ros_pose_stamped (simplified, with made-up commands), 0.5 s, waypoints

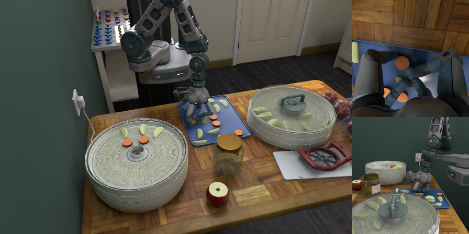R 391 115 9, 17 -13 -98, -79 57 -21, 31, tips 0 -53 158, 21 0 125, 0 -4 147, -21 0 125. Base. Camera 1352 -114 772, -79 12 -60, 18 98 -5
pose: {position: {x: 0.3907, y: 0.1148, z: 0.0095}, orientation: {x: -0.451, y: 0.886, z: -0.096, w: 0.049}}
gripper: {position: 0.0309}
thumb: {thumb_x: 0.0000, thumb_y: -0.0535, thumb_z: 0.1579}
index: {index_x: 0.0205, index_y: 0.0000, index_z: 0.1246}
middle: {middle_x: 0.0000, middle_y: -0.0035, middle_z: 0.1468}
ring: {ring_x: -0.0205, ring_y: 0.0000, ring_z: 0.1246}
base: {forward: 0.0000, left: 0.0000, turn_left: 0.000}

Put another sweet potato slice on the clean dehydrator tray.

pose: {position: {x: 0.3908, y: 0.1152, z: 0.0391}, orientation: {x: -0.451, y: 0.886, z: -0.095, w: 0.048}}
gripper: {position: 0.0164}
thumb: {thumb_x: 0.0000, thumb_y: -0.0490, thumb_z: 0.1575}
index: {index_x: 0.0205, index_y: 0.0000, index_z: 0.1245}
middle: {middle_x: 0.0000, middle_y: -0.0062, middle_z: 0.1450}
ring: {ring_x: -0.0205, ring_y: 0.0000, ring_z: 0.1245}
